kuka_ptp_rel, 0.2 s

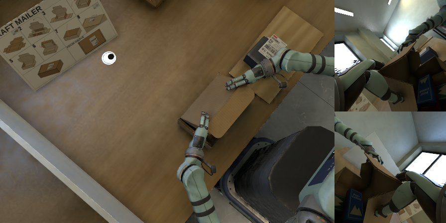R joints 18 35 -23 112 91 -41 -31, 459 -70 162, 33 58 -75, 37 65 66, 70, tips 12 -2 104, 18 81 105, 3 80 106. L joints 15 35 -14 109 106 -51 -40, 461 116 162, 31 -59 -74, -35 66 -67, 61, tips 11 -3 105, 18 -77 106, 3 -77 105. Torso joints 255. Base. Camera 417 379 1422, 13 -17 -98, -77 -64 0

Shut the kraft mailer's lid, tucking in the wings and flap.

R: PTP_REL {A1 -0.97, A2 -1.00, A3 0.91, A4 -4.72, A5 16.89, A6 -4.78, A7 -16.12}
R: GRIP(68.7)
L: PTP_REL {A1 -0.15, A2 -1.43, A3 0.95, A4 -5.32, A5 12.85, A6 -7.22, A7 -10.42}
L: GRIP(63.6)
L: SET_thumb({thumb_x 0.3, thumb_y 2.7, thumb_z -0.1})
L: SET_index({index_x -0.2, index_y -1.4, index_z -0.1})
L: SET_middle({middle_x 0.0, middle_y -1.1, middle_z -0.2})
